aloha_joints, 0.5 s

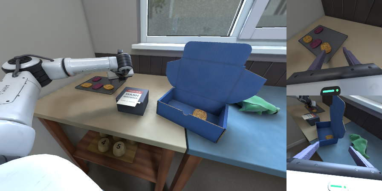R joints 77 49 -28 89 -78 94 -21, 530 -210 226, 35 71 -61, 90 -44 0, 128. L joints 115 64 -111 103 -131 96 94, 539 528 82, 37 69 -62, 87 -49 -2, 74. Torso joints 278. Base. Head 34 33. Camera 144 51 350, 69 48 -54, 57 -82 0
[2.007, 1.125, -1.934, 1.795, -2.278, 1.673, 1.642, 0.58, 1.347, 0.847, -0.493, 1.551, -1.354, 1.644, -0.373, 1.00, 0.278, 0.000, 0.000, 0.000, 0.601, 0.570]

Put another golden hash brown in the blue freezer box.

[1.966, 1.139, -1.985, 1.580, -2.307, 1.645, 1.700, 0.58, 1.350, 0.846, -0.493, 1.549, -1.353, 1.645, -0.372, 1.00, 0.277, 0.000, 0.000, 0.000, 0.600, 0.570]
